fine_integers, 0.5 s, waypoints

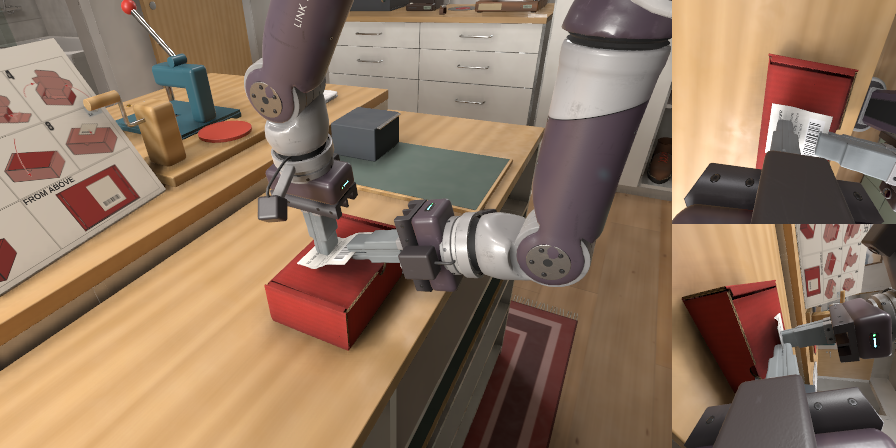R 436 22 86, 95 0 -31, 31 0 95, 0. L 491 21 77, 0 -19 -98, -100 0 0, 0. Base. Camera 206 411 407, 48 -70 -53, -85 -52 -7
43585,2223,8602,14302,14411,10458,32,49086,2125,7678,21235,-21225,2077,0,0,0,0

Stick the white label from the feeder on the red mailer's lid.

41884,1171,9602,14219,14395,10461,1432,49086,2125,7278,21212,-21219,2115,0,28,5,-3
